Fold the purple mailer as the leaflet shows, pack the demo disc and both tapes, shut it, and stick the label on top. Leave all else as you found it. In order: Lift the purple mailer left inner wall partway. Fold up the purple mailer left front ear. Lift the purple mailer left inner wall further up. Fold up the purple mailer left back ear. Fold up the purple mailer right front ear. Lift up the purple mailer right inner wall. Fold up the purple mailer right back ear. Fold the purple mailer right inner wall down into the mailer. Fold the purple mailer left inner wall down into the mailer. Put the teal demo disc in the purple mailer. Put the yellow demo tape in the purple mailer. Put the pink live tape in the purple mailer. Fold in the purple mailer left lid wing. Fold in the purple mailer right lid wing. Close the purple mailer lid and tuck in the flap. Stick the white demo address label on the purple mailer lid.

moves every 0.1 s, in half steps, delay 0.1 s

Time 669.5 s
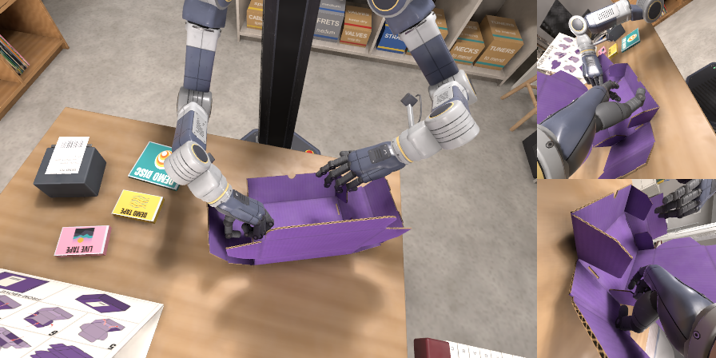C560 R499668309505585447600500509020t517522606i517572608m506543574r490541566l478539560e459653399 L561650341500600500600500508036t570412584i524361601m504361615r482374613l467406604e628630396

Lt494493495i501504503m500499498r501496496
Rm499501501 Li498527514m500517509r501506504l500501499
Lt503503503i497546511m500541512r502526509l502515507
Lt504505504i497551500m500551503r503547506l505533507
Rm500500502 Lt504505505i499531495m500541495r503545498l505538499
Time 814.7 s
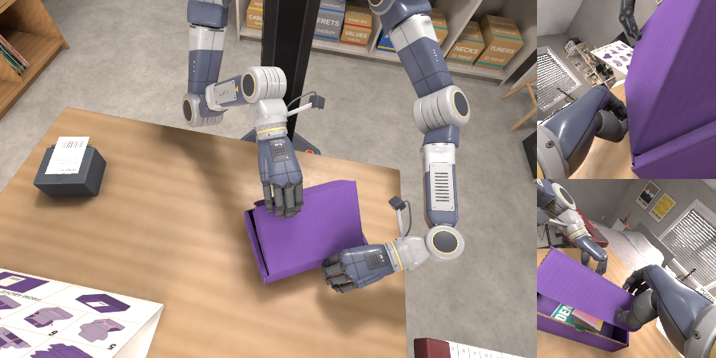C560 R520638319508595469523467408040t515519624i521574625m504574625r488573621l473572609e465653395 L545668293451587499584547527000t513458620i521452625m504452624r487449622l472447609e607620370

Lt500508502i501498501
L499498502
Lt502490496i499506497m501503498
Lt504476490i498513493m501507496
L499500502500496500500t505471486i498515491m501508495
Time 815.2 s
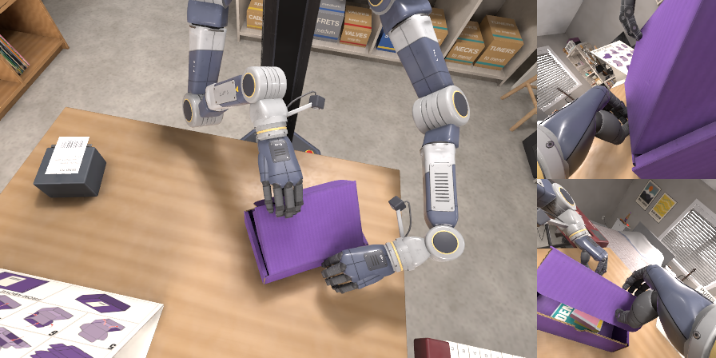C560 R520638319508595469523468408040t515519624i521574625m504574625r488573621l473572609e465653395 L545668292451587499584547527000t514459620i523454624m504452624r487449622l472447609e606620370

L497500501500492500500t503483493i497509496m500505498
L488500497500490500500t502495498i497502499m501503499
Rt500507499i500497499m500496499l500499500 L474498494t501504502i500500501m501501500
Rl500498500 L466498494498496499500t500512504i499496502m501499501
Ri500498500 L469498493498498499500t500511503
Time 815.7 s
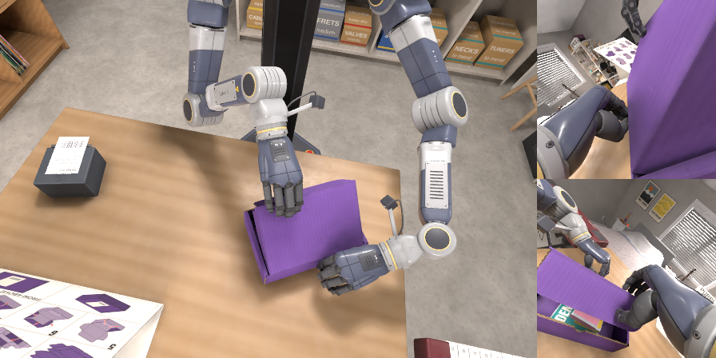C560 R520638319508595469523467408039t514519624i521573625m504573625r488573621l473571609e465653395 L540668291452588496582547532000t513457620i522452625m504451625r487449622l472447609e606621371

R500502500 L476498497t500508502i500498501m500499500
R500504500497498501500t501507499 L483498501t501497499i500502499m500501499
R500508500496496500500 Lt503481493i499510495m500505497
R499508502497494498500 L495500504t505470486i498515492m501508495
R501510503495494497500t501508499i500498500m500497500 Lt504476489i498511494m501506497
